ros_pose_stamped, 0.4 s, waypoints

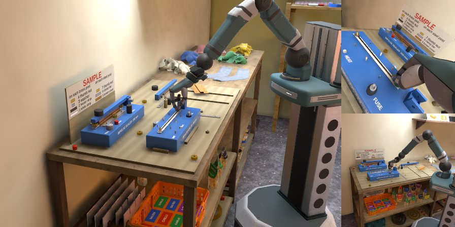R 657 2 96, 7 19 -98, 96 -30 1, 0, tips 23 49 119, 17 54 124, 7 45 63. Base. Camera 1186 1495 701, -29 -88 -37, -95 31 1
pose: {position: {x: 0.6569, y: 0.0024, z: 0.0958}, orientation: {x: -0.800, y: -0.591, z: -0.084, w: 0.057}}
gripper: {position: 0.0000}
thumb: {thumb_x: 0.0228, thumb_y: 0.0494, thumb_z: 0.1192}
index: {index_x: 0.0165, index_y: 0.0535, index_z: 0.1240}
middle: {middle_x: 0.0068, middle_y: 0.0449, middle_z: 0.0630}
base: {forward: 0.0000, left: 0.0000, turn_left: 0.000}

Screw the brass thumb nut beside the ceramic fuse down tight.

pose: {position: {x: 0.6565, y: 0.0014, z: 0.0963}, orientation: {x: -0.805, y: -0.585, z: -0.082, w: 0.056}}
thumb: {thumb_x: 0.0186, thumb_y: 0.0588, thumb_z: 0.1148}
index: {index_x: 0.0205, index_y: 0.0345, index_z: 0.1150}
middle: {middle_x: 0.0068, middle_y: 0.0441, middle_z: 0.0638}
